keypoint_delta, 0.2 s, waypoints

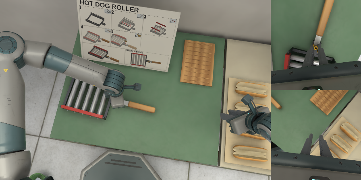R 353 912 181, -13 94 32, 92 0 39, 24. L -81 1029 269, 0 100 0, 16 0 -99, 14. Base. Camera 1911, -1 96 30, 100 1 0

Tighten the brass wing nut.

R500500500 L500500501480500508520500491 B500500500
